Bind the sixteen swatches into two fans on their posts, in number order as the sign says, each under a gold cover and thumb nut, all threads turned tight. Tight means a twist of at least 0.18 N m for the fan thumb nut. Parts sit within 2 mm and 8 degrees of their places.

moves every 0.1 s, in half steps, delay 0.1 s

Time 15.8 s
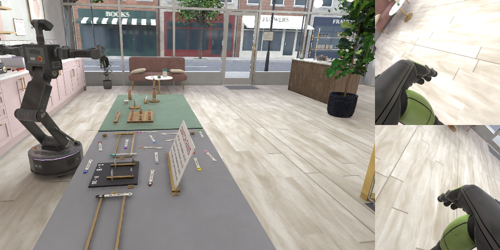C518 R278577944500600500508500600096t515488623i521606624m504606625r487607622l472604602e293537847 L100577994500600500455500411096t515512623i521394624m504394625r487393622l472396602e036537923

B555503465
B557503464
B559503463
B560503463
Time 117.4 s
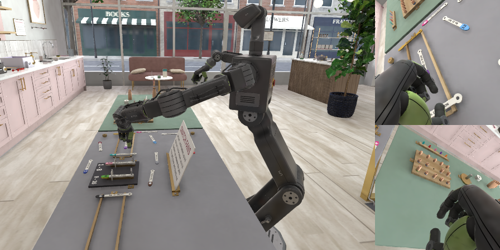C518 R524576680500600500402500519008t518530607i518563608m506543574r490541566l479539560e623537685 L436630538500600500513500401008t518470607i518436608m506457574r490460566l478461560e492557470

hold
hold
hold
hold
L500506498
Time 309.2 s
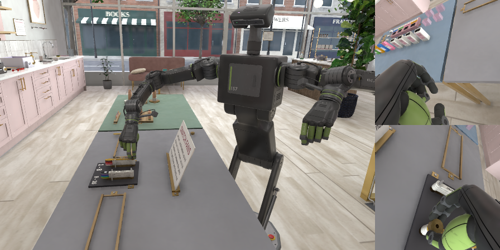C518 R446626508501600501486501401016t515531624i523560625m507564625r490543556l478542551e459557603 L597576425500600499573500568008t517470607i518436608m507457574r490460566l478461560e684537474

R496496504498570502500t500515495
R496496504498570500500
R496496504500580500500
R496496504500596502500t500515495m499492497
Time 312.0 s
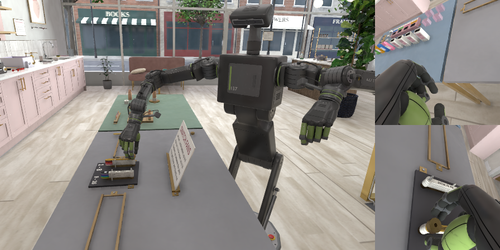C518 R445626508500600501486501401032t515523624i523571626m506571625r490540566l479539560e458556603 L597576425500600499574500568008t517470607i518436608m507457574r490460566l478461560e684537474

R500498500500436500500
R500498500500430500500
R502498500500422500500e504532454
R504498502500416500500t500505500i500495500m500495500
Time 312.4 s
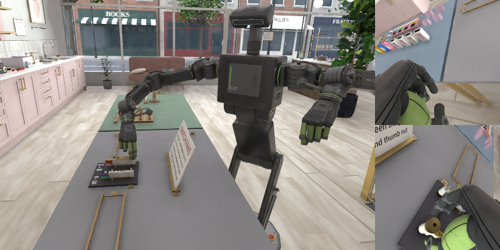C518 R444626508500600501537501407032t515523624i523571626m506571625r490540566l479539560e458559597 L597576425500600499574501568008t517470607i518436608m507457574r490460566l478461560e684537474

R502502502500406500500
R500500500500400500500t500505500i500494500m500494500
R502500500500428498500t500504500i500494500m500495500
R502498502500470500500t500504500i500496500
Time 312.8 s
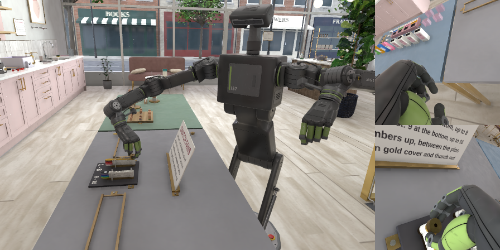C518 R445626508501600500585499447021t515528625i524564626m506564626r490540566l479539560e460563579 L597576425500600499574500568008t517470607i518436608m507457574r490460566l478461560e684537474

Rt500506499i500497499m500497499
Rt502520493i499491496m499492496r500500498l500501498
R500500504t503530488i498486495m499486493r500500497l501500497
Rt503525490i498489496m499488494r500500497l501500497
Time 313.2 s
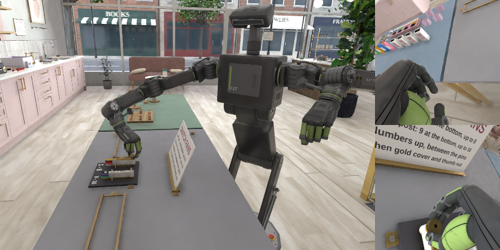C518 R445626508500600500586500449016t515531624i524562625m506563625r490540564l479539558e460563578 L597576425500600499574501568008t517470607i518436608m507457574r490460566l478461560e684536475

R502498502500506500500t503524491i498488496m500487494r500500497l501500497
R502498502500542500500t502523492m500488495r500500497
R500498502500584500500t502522492i498489496r500500497l500500498
R500498502500598500500t502521493i498490497m500490496r500500497l500500498
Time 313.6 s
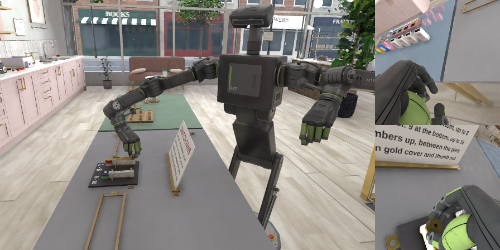C518 R445626508500600501567501425016t515531624i524561625m506562625r491540560l479539555e459563588 L597576425500600499574500568008t517470607i518436608m507457574r490460566l478461560e684536474

R500498504500594502500t502519493i498491497l500500498e495478578
R500500502498586502500t503517495i498492498m500491497r499501498l500501498
R500498502498576500500t503516495
R500498502498568500500l500501499
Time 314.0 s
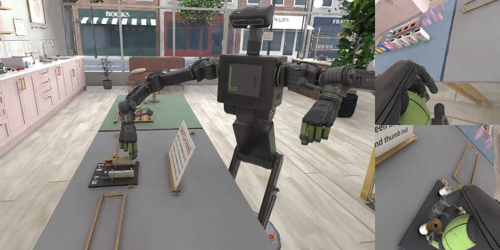C518 R445626508500600501509501400017t515531624i524562625m506563625r490541557l479540552e459559601 L597576425500600499574500568008t517470607i518436608m507457574r490460566l478461560e684537474

R500500502500566500500t502515495i498492497m500491496r500501499l500501499
R502498502500568500500t502514496
R502498502500570500500i498493498m500492497r500501499l500501499
R500498502498568500500t502516495i498491497m500490496r500502499
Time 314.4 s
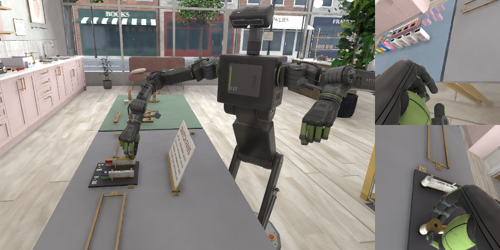C518 R445626508500600501461501408017t515530624i524562625m506563625r490541556l478541551e459559604 L597576425500600499574500568008t517470607i518436608m507457574r490460566l478461560e684537474

R500498502498578500500t502518494i498490497
R500498502500596500500
R500498502500606500500
R500498502500612500500
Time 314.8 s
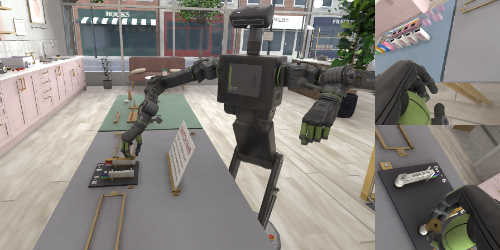C518 R445626508500600500413500451017t515531624i524562625m507563625r490543556l478542551e461567596 L597576425500600499574500568008t517470607i518436608m507457574r490460566l478461560e684537474

R500498502500614500500
R500498502500614500500e526538401
R502498504500588500500t501509498i499495499m500495498
R502498504502544500500t500501500i500501500m500500501
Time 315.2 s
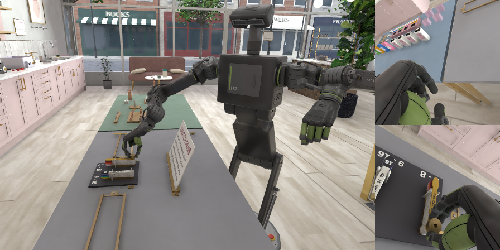C518 R445626508500600500403500526017t515530624i524562625m507563625r490543556l478542551e466575578 L597576425500600499574501568008t517470607i518436608m507457574r490460566l478461560e684536474

Rt500498500i500502500m500502500
Rt500496500i500504500m500504500
Rt500494500i500507500m500507499r500499502l500499501
Ri499506499r500497503l501497503
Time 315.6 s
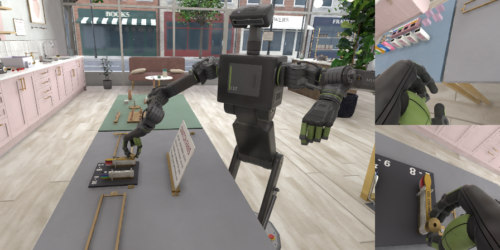C518 R445626508500600501405500531027t515526624i524568626m507568626r490543556l478542551e466575577 L597576425500600499574501568008t517470607i518436608m507457574r490460566l478461560e684536475

Ri500503500m500503500r500498506l500499504
Rr500499504l500499503
R500496500498476500500l500501504
R498494502498432500500r500500502
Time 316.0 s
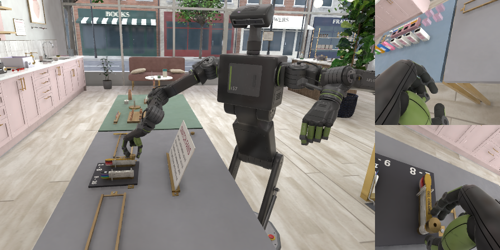C518 R445626507500600500403500524033t515523624i524571626m507571626r490540562l478540556e466575578 L597576425500600500574500568008t517470607i518436608m507457574r490460566l478461560e684536474

R498494504500398500500
R500496504500388500500r500500502l500500501e475452593
R502498504500386500500r500500502
R502498502500390500500r500500502
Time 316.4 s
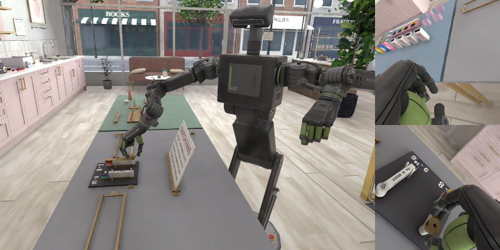C518 R445626508500600501414501450033t515523624i524571626m507571626r490540564l478540558e461566596 L597576425500600499574501568008t517470607i518436608m507457574r490460566l478461560e684537474

R502498502500398500500r500500502l501499501e490454552
R500496502498414500500l501499502
R498496502498426498500l501499501
R498496500498432498500
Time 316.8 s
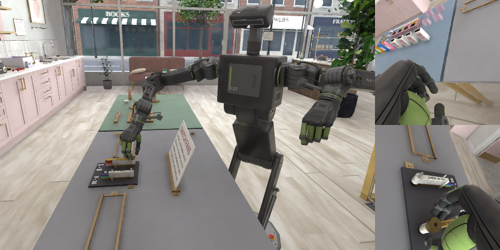C518 R445626508500600501463501407033t515523624i524571626m507571626r490540566l479539560e459559604 L597576425500600499574500568008t517470607i518436608m507457574r490460566l478461560e684537474

R498496502498434500500
R500498502500436500500
R500498502500434500500
R500498500500430500500
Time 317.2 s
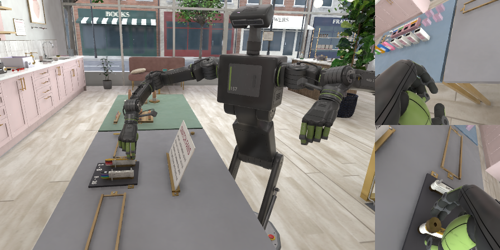C518 R444626508500600501510501400033t515523624i524571626m507571626r490540566l479539559e459558601 L597576425500600499574501568008t517470607i518436608m507457574r490460566l478461560e684537474

R502498500500422500500
R502498500498416500500t500505500i500494500m500495500e506534438
R502500500498406500500
R504504502500400500500t500505500i500494500m500494500
